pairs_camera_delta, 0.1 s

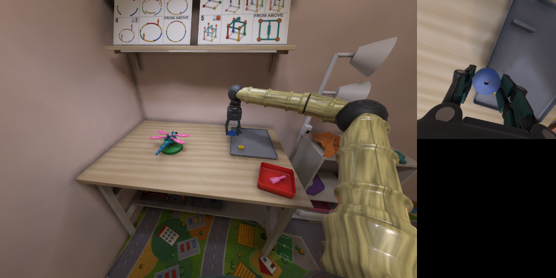R 148 -49 866, 0 84 54, 100 4 -7, 53. Base. Head -19 33. Camera 531, 0 -84 -55

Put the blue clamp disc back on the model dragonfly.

position x=-52 y=-5 z=-10 rotation rx=+0.0 ry=-1.3 rz=-0.8 grip=-10 | base forward=+0 left=+0 turn_left=+0.0 | head pan=+0.1 tilt=+0.0
